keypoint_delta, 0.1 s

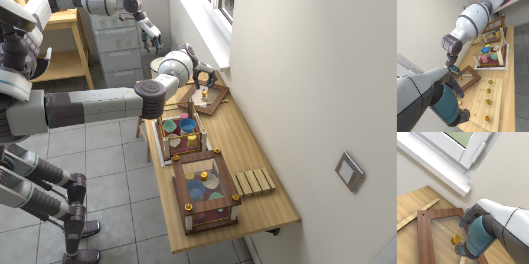R 37 971 1373, 0 100 -1, 93 0 35, 42, tips 21 27 154, 34 89 155, 9 89 155. L -240 831 1489, 0 100 0, -86 0 50, 19, tips 21 -31 153, 23 -86 155, 9 -55 93. Base. Camera 1067, 1 70 72, 100 -1 0

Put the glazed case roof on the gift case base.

R501508499504500502496500498t500500500i500500500 L500500500504500497496500502t500500500i500500500m500501499 B500500500
